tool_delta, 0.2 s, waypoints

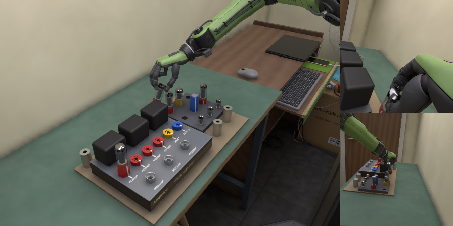R -37 505 869, -29 90 -31, -93 -35 -14, 22, tips 16 27 124, 24 64 126, 6 63 125, -10 42 56. Base. Camera 653, -1 58 81, 100 1 0

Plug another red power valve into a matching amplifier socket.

R493510505487495513485t501516496i499492498m500493497r500500500 B500500500
